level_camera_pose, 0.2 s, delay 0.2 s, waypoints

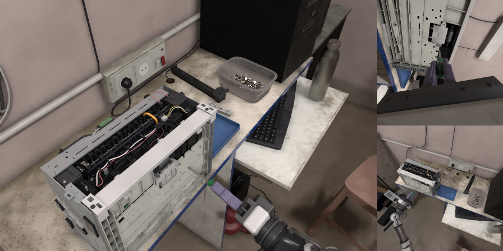R 60 576 388, -69 -4 72, -28 -90 -32, 15. Camera 1521, -1 70 71, 100 1 0
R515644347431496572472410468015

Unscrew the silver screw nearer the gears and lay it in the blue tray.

R515644347431499573485403484000
